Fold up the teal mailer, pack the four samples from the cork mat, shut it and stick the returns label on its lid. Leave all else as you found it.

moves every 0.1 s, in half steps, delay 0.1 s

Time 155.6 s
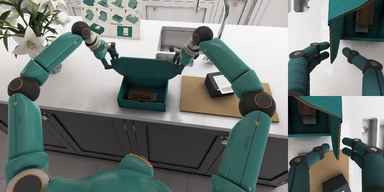C553 R528661412470591529514474595022t500480645i512519647m488519647e574619327 L453660424537591519486526404023t500520645i512481646m488480646e391621351

Rt500505500i500495500m500495500 Lt500496500i500504500m500504500
R500502500t500505500i500494500m500495500 Lt500496500m500504500
Rt500505500i500494500m500495500 Lt500496500i500504500m500504500
Rt500505500i500494500m500495500 Lt500496500i500504500m500504500
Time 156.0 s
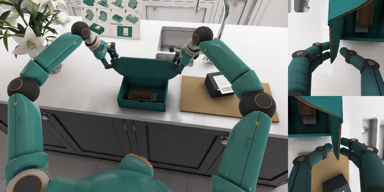C553 R528661412470591529514474595011t500485645i512513647m488514647e574619327 L453660424537591519486526404014t500516645i512484646m488484646e391621351

Rt500505500i500494500m500495500 Lt500496500m500504500
Rt500505500i500494500m500495500 Lt500496500i500504500m500504500
Rt500505500i500497500m500495500 Lt500496500i500504500m500504500
Rt500505500i500500499m500495500 Lt500496500i500504500m500504500
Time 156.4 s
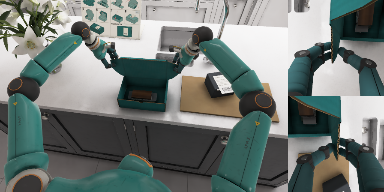C553 R528661412470591529514474595001t500490646i512509648m488508647e574619327 L453660424537591519486526404005t500511645i512488646m488488646e391621351

Rt500510495i500490495m500492496 Lt500496500i500499500m500504500
Rt500520488i500481490m500484491 Lt500496500m500504500
R500500500498504502500t500528481i500474486m500478487 L500500498500496500500m500505500
R499500494497526506500 L499500494495476495500t500490495i500509497m500508496
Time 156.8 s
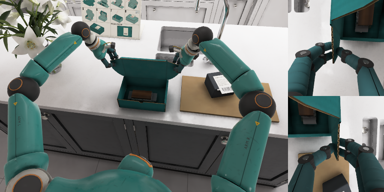C553 R528661412469591529515474595000t500493645i512507646m488506646e574619327 L453659423537591520487526404001t500508646i512487646m488491647e391621351

R498498488498548512500i500475487m500478488e526484480 L500502488492452489500t500480488i500518492m500517491
R494498485498558514500i500476487 L502502484492442487500t500472481i500524488m500524486
R492498483496562515500m500477487 L504500481490440487500t500474482i500521490
R488500483496562515500 L505500479490440489500m500525486
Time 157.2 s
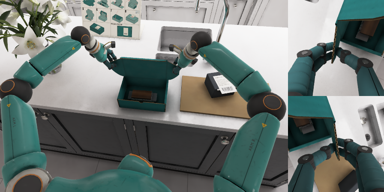C553 R527661409475589538554480582000t500493644i512505646m488507646e579616323 L453660421535589529528520406000t500505644i512492645m488491646e385619348

R486500484496562515500 L507500479490440489500t500474483
R482500484496562515500i500478488 L511500478490438487500
R480498485496562513500 L513500478492438489500
R478500487498562512500 L515502480492438489500e510476499
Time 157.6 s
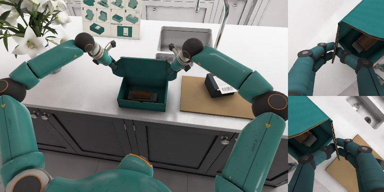C553 R524661406486588544586489550000t500493644i512505646m488508646e579612322 L455660416526588539568511427000t500505644i512493645m488491646e383616347

R476500487498562512500 L517502479492438489500
R474500489500562512500 L520502481495438491500
R475500491500562512500e464478515 L522502483495438491500
R473500494499562510500 L522504485495438491500
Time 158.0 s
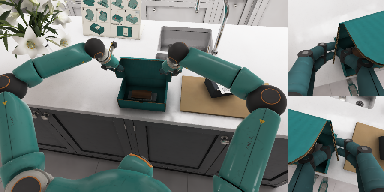C553 R519662403500589547600497506000t500493645i512505646m488507646e573608325 L459660413513589545594503465000t500505644i512493645m488491646e388612348

R473500494501560510500 L522504485499440490500
R474508485513552508500 L519510479509448489500
R479516477525540505500 L514518470519460489500
R483524466536520499500 L505528461533480490500
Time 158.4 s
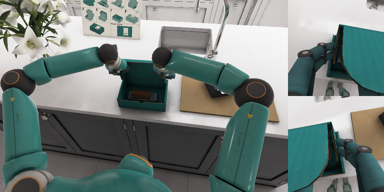C553 R514664401514585551595504468000t500493645i512505646m488507646e566605327 L463662409501585553600497503000t500505644i512493645m488491646e394610349

R489532461544502494500 L496538456541498492500
R493540461545492490500 L492544457544510494500
R493544465545488488500 L493548461544514496500
R494548469543486486500 L493552467542514498500
